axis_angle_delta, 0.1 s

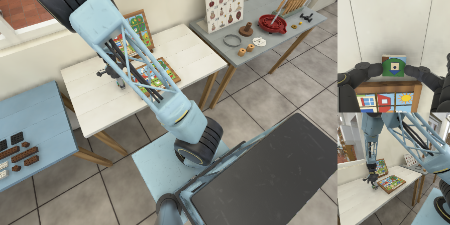R 694 96 35, 5 0 -100, 100 -8 5, 39, tips 0 -33 158, 30 113 166, 0 30 160, -30 110 168. Camera -7 169 803, 38 -25 -89, -55 -84 0

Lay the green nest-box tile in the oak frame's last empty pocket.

position: -0.4 -4.6 1.6; rotation: -0.06 -0.04 1.00 15.5; gripper: 2.5; thumb: 0.0 0.2 -0.1; index: 0.0 -0.2 0.1; middle: 0.0 -0.3 -0.1; ring: 0.0 -0.1 0.0
